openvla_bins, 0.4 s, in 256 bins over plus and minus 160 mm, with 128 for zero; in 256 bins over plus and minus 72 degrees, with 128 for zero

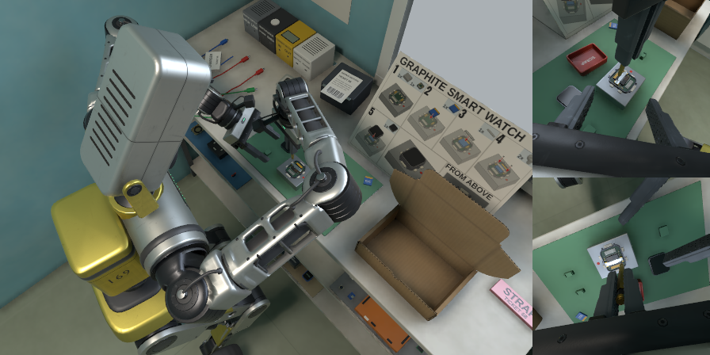R 67 -80 1071, 5 50 86, -54 -71 44, 8. L 9 -84 1105, 76 54 35, -37 81 -44, 70. Base. Camera 1017, -5 -50 -86

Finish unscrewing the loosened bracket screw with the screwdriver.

127 125 130 132 170 200 0 128 128 128 128 128 128 161 128 128 128
